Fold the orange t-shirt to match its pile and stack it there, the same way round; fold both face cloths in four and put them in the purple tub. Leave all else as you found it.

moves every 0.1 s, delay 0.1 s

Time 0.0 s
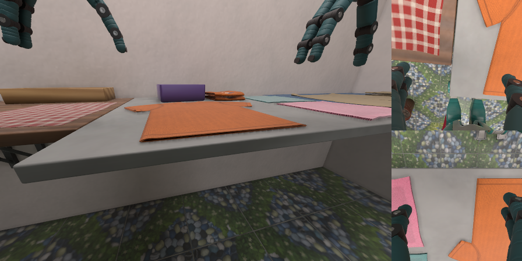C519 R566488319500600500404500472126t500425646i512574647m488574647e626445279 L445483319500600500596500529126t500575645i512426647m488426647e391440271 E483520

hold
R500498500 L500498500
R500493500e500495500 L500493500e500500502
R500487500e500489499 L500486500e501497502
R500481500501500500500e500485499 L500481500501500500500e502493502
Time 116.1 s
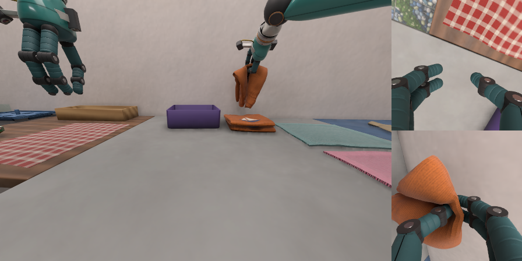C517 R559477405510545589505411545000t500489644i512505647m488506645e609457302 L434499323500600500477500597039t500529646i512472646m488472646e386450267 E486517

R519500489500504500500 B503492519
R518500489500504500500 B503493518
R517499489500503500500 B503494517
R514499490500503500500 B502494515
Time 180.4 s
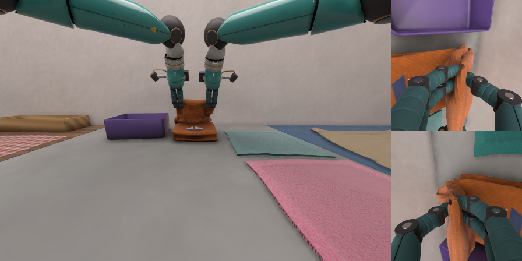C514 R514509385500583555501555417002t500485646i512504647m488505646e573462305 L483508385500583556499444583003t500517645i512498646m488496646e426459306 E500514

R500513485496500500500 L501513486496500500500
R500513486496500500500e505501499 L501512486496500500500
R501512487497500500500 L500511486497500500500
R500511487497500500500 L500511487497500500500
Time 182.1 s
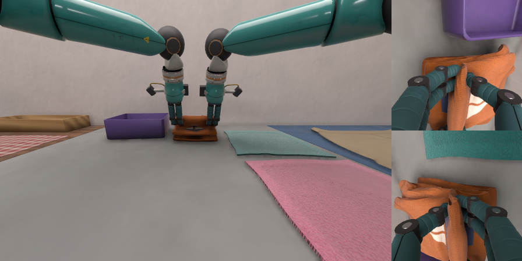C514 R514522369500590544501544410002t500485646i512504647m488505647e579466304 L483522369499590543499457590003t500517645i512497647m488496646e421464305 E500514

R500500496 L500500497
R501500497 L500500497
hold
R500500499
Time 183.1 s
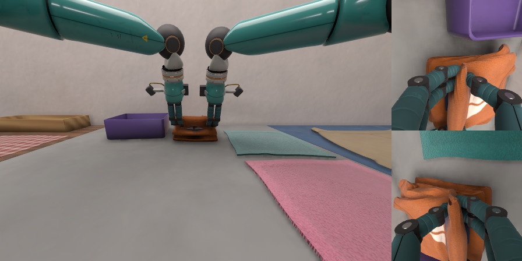C514 R514522367500590543501543410002t500485646i512505647m488505647e579466304 L483522367499590543499457590004t500517645i512497647m488496646e420464305 E500514

R501498496498500500500t500478500i500523500m500529500 L500498496t500520501i500474501m500475501
R501498496t500475501i500529500m500530500 L500498496498500499500t500523501i500471500m500471500
R500497497498499500500t500486501i500518500m500516500 L500498496t500513501i500481500m500483500
R499498496t500496500i500509500m500505500 L500498496498500500500t500504500i500491500m500492500
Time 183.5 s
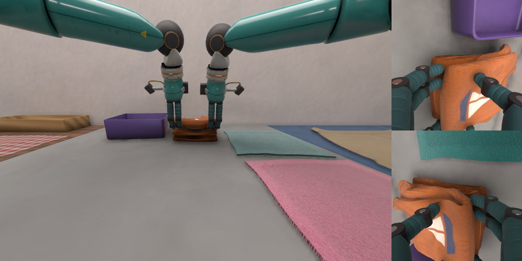C514 R514521365499591541501541409051t500464645i512530646m488534646e580466304 L483521365500591541499459591050t500536645i512470647m488468647e419463305 E500514

R500498496498500500500 L501498496i500497500m500499500
R500498497498500500500t500501500 L501498497498500500500t500499500
R500498497498500500500 L501498497497500500500
R500498497497500500500 L500498497497500500500
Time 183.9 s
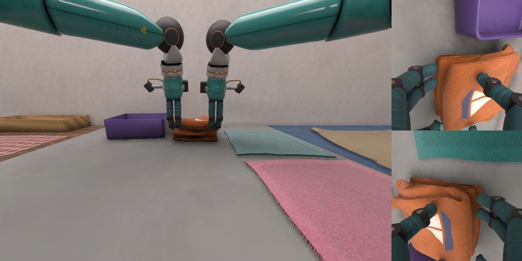C514 R514520364499593538501538407055t500463645i512535646m488536646e580465304 L483520363500592538499462592056t500537646i512464647m488464647e419462305 E500514

R500498497497500500500 L500498497498500500500
R500498497497500500500 L500498497498500500500
R500498497 L500498497497500500500
R500498497498500500500 L500498497497500500500
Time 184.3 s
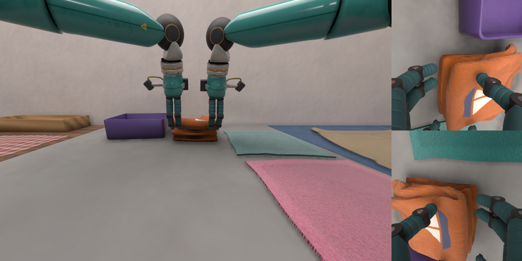C514 R514519362499594534501534406055t500463645i512535646m488535646e580465304 L484519362500594535499465594056t500537646i512464647m488464647e419462305 E500514

R500498497497500500500 L500498497497500500500
R500498498497500500500 L500498497
R500499498498500500500 L501498498498500500500
hold
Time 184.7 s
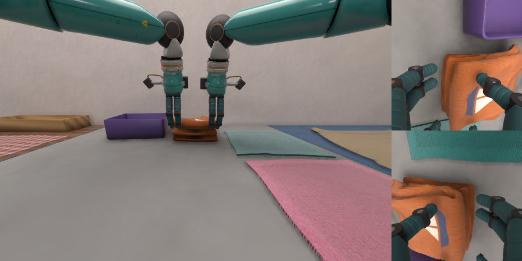C514 R514518361499595530501530405055t500463645i512535646m488535646e579464304 L484518360500595531499469595056t500537646i512464647m488464647e420461305 E500514

R500500499499500500500
hold
hold
R500495500501500500500 L499495499
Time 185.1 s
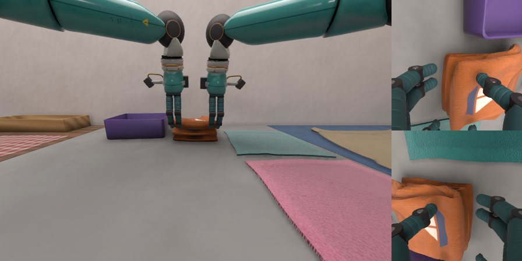C514 R514518360499596529501529404055t500463645i512535646m488535646e579464304 L484518360500595530499470595056t500537646i512464647m488464647e420461305 E500514

R500490500 L499490499501500500500
R501485499502501500500 L499485499502500500500
R501483499503501499500 L499484498502500500500
R500480499503500499500 L500481498502500500500
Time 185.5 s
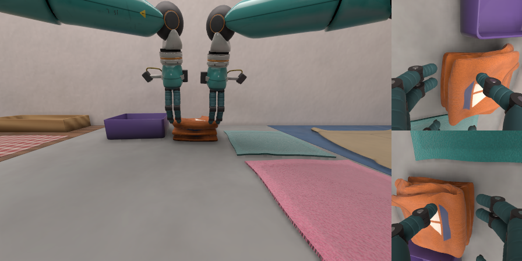C514 R514513360500595532501532405055t500463645i512535646m488535646e580462304 L483513360500595532499468595056t500537646i512464647m488464647e419459305 E500514

R500478498503500500500 L499478498503500500500
R501477497504500500500e504485497 L499477497504500500500
R502477497504500500500 L499476496504500500500
R501478497503500500500 L499477496503500500500
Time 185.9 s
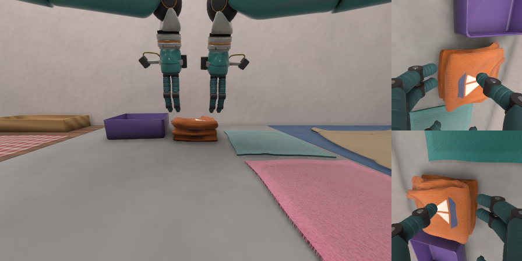C514 R515504359500593537501537407055t500463645i512535646m488535646e581457303 L483504359500593537499463593056t500537646i512464647m488464647e418455303 E500514

R501478497503500500500 L499479497503500501500
R501480497503500500500 L499481497503500501500
R501482496503500500500 L499483497503500500500
R501486497503500500500e501496499 L499485497e497490496
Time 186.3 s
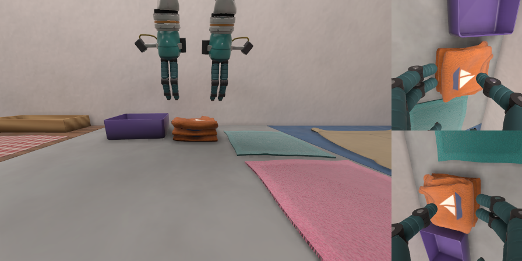C514 R515495358500591541501541409055t500463645i512535646m488535646e582452301 L483495357500591541499459591056t500537646i512464647m488464647e417450302 E500514

R501489498e503493498 L499489498502500500500
R501494499 L500494499
hold
hold
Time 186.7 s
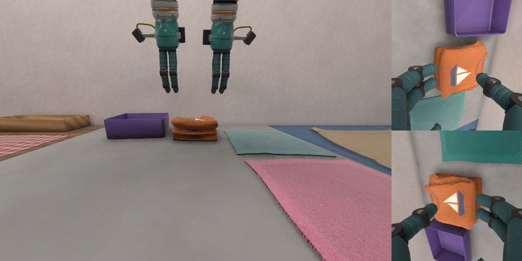C514 R516490357500590543501543410055t500463645i512535646m488535646e583449301 L482490357500590543499457590056t500537646i512464647m488464647e416447301 E500514

hold
B500499500
B498496500
B497491500
B495486500
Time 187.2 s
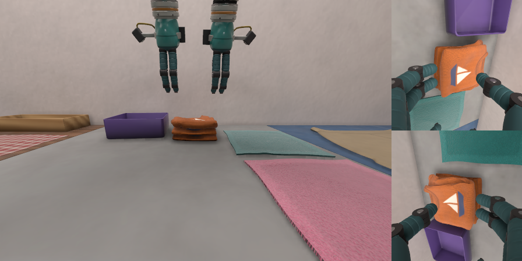C514 R516490357500590543501543410055t500463645i512535646m488535646e583449301 L482490357500590543499457590056t500537646i512464647m488464647e416447301 E500514

B494481500
B492477500
B491474500
L500500500 B490471500
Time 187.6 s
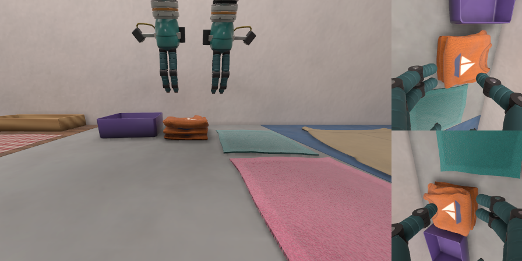C514 R516490357500590543501543410055t500463645i512535646m488535646e582449301 L482490357500590543499457590056t500537646i512464647m488464647e414447302 E500514

B489469500
B488467500
B487465500
B487464500
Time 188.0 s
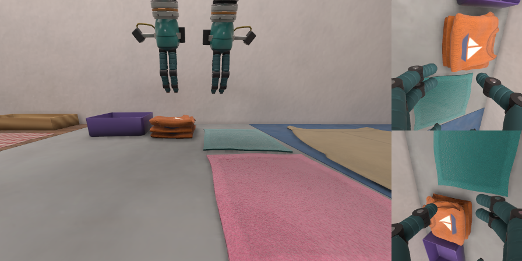C514 R516490357500590543501543410055t500463645i512535646m488535646e581449301 L482490357500590543499457590056t500537646i512464647m488464647e414447302 E500514

B487463500
B487463500
B488464500
B488466500
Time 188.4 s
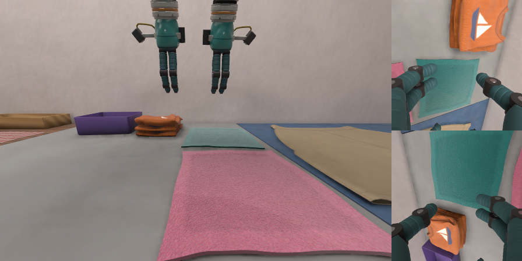C514 R516490357500590543501543410055t500463645i512535646m488535646e581449301 L482490357500590543499457590056t500537646i512464647m488464647e414447302 E500514

B489468500
B490471500
B491474500
B492478500
